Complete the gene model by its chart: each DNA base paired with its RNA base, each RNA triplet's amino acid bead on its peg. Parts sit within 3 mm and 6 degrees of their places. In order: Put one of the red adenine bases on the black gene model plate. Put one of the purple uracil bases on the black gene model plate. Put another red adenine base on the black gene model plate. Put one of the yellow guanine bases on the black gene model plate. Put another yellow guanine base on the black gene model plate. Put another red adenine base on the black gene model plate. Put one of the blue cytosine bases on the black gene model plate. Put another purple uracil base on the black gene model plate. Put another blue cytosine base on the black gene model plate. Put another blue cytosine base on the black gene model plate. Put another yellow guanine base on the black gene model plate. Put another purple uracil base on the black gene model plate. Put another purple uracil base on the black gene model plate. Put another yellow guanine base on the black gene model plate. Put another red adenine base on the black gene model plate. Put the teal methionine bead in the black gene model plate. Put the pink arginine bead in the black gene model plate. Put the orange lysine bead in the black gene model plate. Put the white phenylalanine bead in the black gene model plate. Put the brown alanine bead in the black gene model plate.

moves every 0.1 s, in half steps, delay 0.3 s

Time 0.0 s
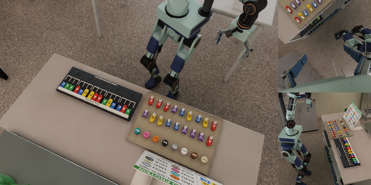C561 R614717432500600500429500571138e561616495

hold
B503502500
B511508500
B523516500
B533523500
B539528500
B543531500
B544531500
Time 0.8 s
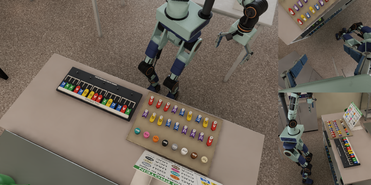C561 R612717419500600500429500571138e559616484

B541529500
B534525500
B526519500
B516511500
hold
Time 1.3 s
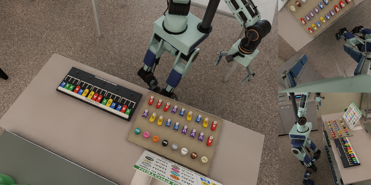C561 R607717392500600500429500571138e555616457

hold
hold
hold
hold
hold
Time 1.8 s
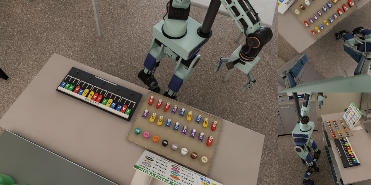C561 R607717390500600500429500571138e554616452

R488506503500506500460
R472516506500512500460
R449530509500516500460
R429544513500520500460
R418550516500524500460
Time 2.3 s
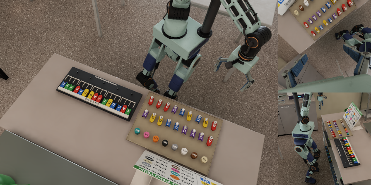C561 R604719390500600500433500574125e553616454

R409554517500526500460
R411552516500528500460
R409554517500530500460
R409554515501532502473
R409552517501534502500
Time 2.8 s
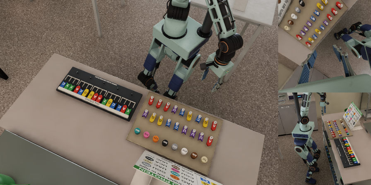C561 R582733393501600500451501587054e549614459

R411554516501536502500
R411554516500536500500
R409554517500536500500
R411552516499534503500
R411554516499532503500
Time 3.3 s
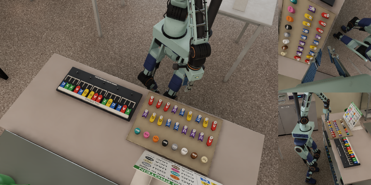C561 R557748397501600500482500598027e544615457

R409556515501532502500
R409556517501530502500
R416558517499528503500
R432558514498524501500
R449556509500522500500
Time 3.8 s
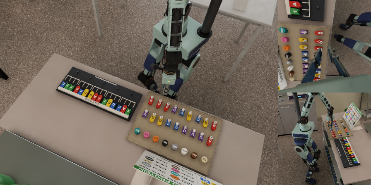C561 R532763401501600501513499599027e534620449

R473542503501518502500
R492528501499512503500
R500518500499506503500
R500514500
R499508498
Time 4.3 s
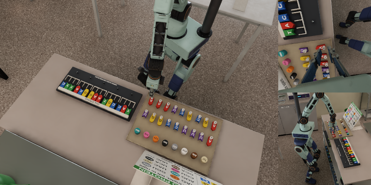C561 R521776403501600500532500595027e527627440

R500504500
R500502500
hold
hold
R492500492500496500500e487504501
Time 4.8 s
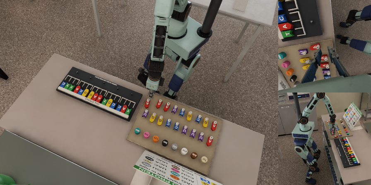C561 R521778403500600500532500595027e527628438

R484500483500492500500
R475504476
R473508472
R481510482
R493510494
hold
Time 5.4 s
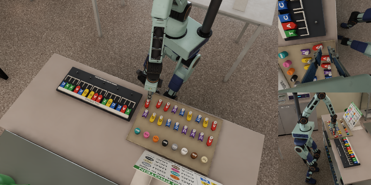C561 R516779399500600500528500596027e523631437

hold
R500500500
hold
hold
R500506500
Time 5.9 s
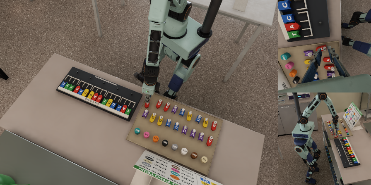C561 R515780397500600500528500596027e522632436

R500514500
R500520500
R500522500
R500516500
R500508500500500500480
R500504500
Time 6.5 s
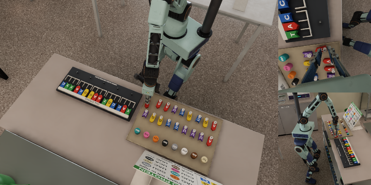C561 R515785397500600500528500596027e521634433

hold
hold
hold
hold
hold
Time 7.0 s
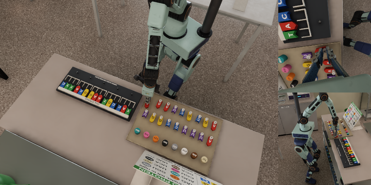C561 R515785397500600500528500596014e521635432

R500488500
R500470500
R493452503
R481444506
R454452515
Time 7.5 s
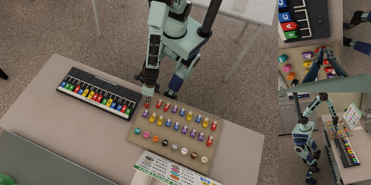C561 R515782397500600500528500596013e522633434

R430466524500502500500
R410482530
R401492534500502500500e447506538
R399498534500504500500
R399500534
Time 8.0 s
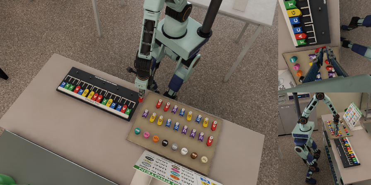C561 R500771402500600500529500596013e517627446

R399500534500502500500
R401500534501504502500
R399500534501504502500
R399500534501504502500
R398502535500504500500
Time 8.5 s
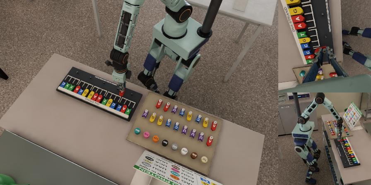C561 R470771412500600500533500595013e503631454

R399502534500504500500
R399500534499504503500e455530528
R399500534499504503500
R399500534501504502500
R399500533501504502500
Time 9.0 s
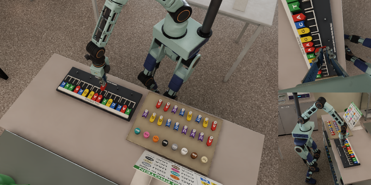C561 R442771421501600500536500593013e491639461

R399500533501504502500
R399500534499504503500
R399502534499504503500
R408504533
R426508525501502502500
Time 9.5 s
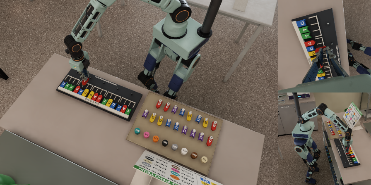C561 R415771430501600500539500592013e479651466

R447512518
R471514508
R492516501
R499514498
R502512499
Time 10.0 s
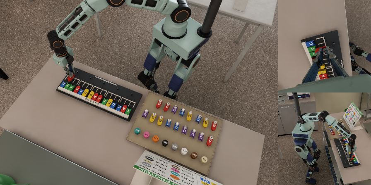C561 R400774435501600500541500591013e471664467

R500508500500502500500
R500506500
hold
hold
hold
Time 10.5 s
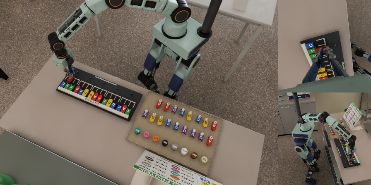C561 R400776435500600500541500591013e471666467

hold
R500504500
R499508498
R499512498
R500514500
R499514498
R498512496
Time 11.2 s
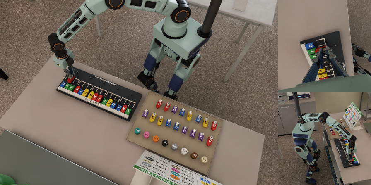C561 R400778434500600500541500591013e470667466

R499510498
R500510500e495508509
R500510500e495508509
R500508500e497506503
R500504500e497504499
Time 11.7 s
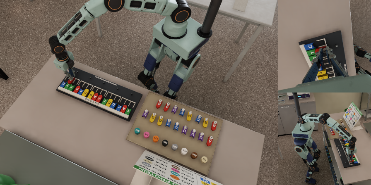C561 R400782434500600500541500591013e469669467

Re499502498
hold
hold
R500502500500500500514
hold
hold
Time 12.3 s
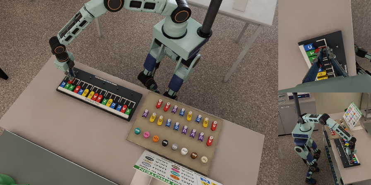C561 R399782434500600500541500591013e469670467

hold
R500498500
R500486500
R504474498
R518470490
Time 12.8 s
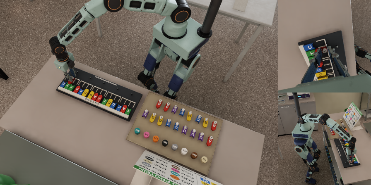C561 R399782434500600500541500591028e469670467

R538474482
R566482465
R588490456
R597496452
R597498452
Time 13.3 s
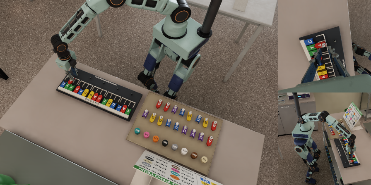C561 R410776429499600500541500591028e474660466

R599498451
R598498449
R598500449e535468474
R597500452
R597500452
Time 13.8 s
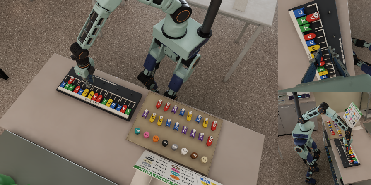C561 R435775417499600500541500591028e486646458

R599500451
R601500450
R597500452
R600500448
R600500448
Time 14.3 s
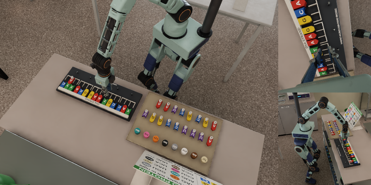C561 R462775404499600500541500591028e498639449

R599500451
R597500452e542494471
R597500452
R598500449
R591502454
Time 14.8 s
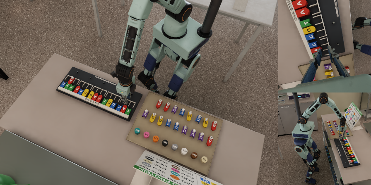C561 R492776390499600500541500591028e511635439

R577504462
R547510478
R523516488
R505518496
R501514497
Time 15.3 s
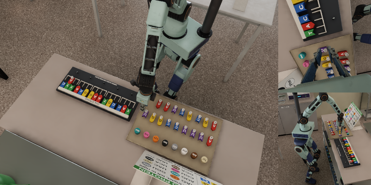C561 R511777380500600500541500591028e522636431

R500508500
R500504500
hold
R500500500500502500500
hold
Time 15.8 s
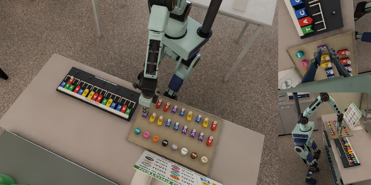C561 R512780380500600500541500591028e522638429

hold
R500508500
R500516500500502500500
R500520500
R502520499
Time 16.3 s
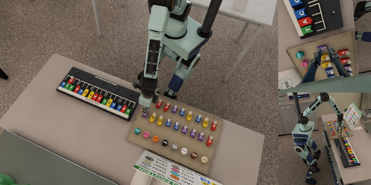C561 R512780380500600500542500591028e522638428

R500516500
R500510500500500500480
R500504500
R500502500
hold
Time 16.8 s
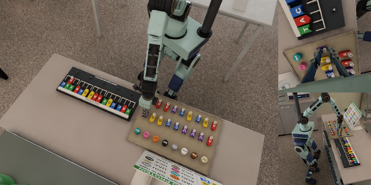C561 R512785380500600500543500590028e521641426

hold
hold
hold
hold
hold
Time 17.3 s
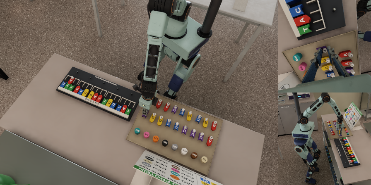C561 R512785380500600500543500590014e521641426

R500488500
R498470501
R493452505
R482442510e494464542
R459448520
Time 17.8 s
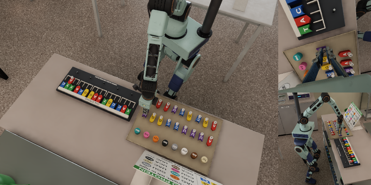C561 R512781380500600500543500590013e522639427

R436464534
R420482541
R410494545
R405498547
R406500549
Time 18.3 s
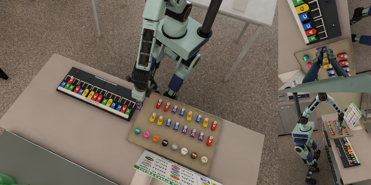C561 R499771386500600500543500590013e517632438

R406500549
R405500547e452510536
R407500547499498503500
R408500548
R407500547
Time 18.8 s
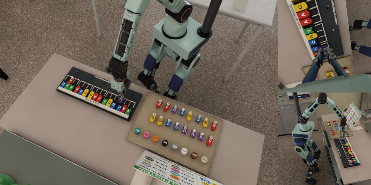C561 R473771399500600500543500590013e504634447

R405500547500500500500
R404500550
R404500550
R407500547
R407502547
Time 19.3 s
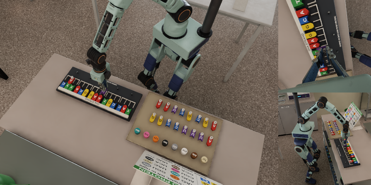C561 R444770413500600500542500591013e492640456

R407504547501498502500e456540530
R412506544
R431512536
R455518522
R476518510
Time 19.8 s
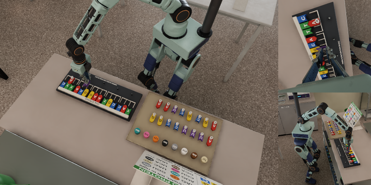C561 R419771425501600500541500591013e480650463

R493518503
R500514500
R502512499
R500508500
R500506500
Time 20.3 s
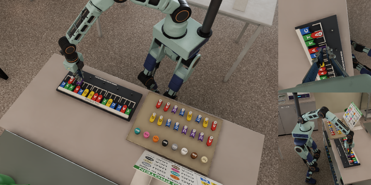C561 R415776427500600500541500591013e477655464

hold
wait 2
R500502500
R501506502
R501510502
R500510500
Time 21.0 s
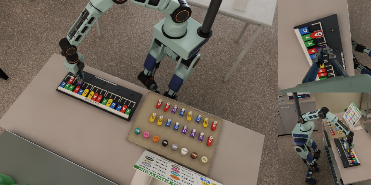C561 R415777427500600500541500591013e476656464

R499510498
R498510496
R499512498
R499510498
R500510500
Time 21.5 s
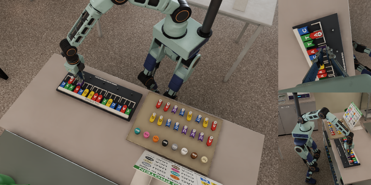C561 R415780427500600500541500591013e476658463

R500508500
hold
hold
R500502500500502500514
hold
